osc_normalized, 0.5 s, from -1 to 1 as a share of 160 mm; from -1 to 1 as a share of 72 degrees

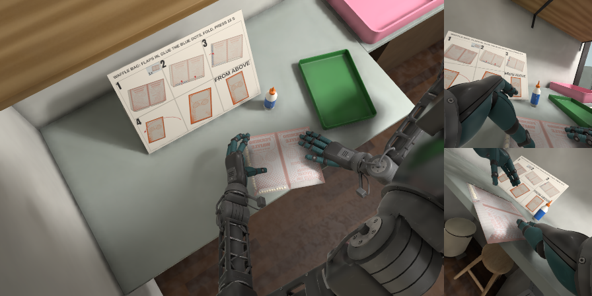R 213 -73 845, 24 0 -97, 97 4 24, 29, tips 55 104 74, 27 144 96, 4 153 102, -18 145 98. L 380 85 953, -3 -82 -57, -89 29 -36, 96, tips 15 12 123, 21 -103 125, 4 -106 125, -13 -107 122. Base. Camera 195 457 2070, 23 -27 -94, -76 -65 0

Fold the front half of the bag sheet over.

[0.000, 0.000, 0.000, 0.000, 0.000, 0.000, 0.42, 0.000, 0.000, 0.000, 0.000, 0.000, 0.000, 0.000, 0.000, 0.000, 0.000, 0.000, 0.000, -0.108, 0.217, -0.052, 0.055, -0.040, -0.086, -1.00, 0.000, 0.000, 0.000, 0.000, 0.000, 0.000, 0.000, 0.000, 0.000, 0.000, 0.000, 0.000, 0.000, 0.000, 0.000]
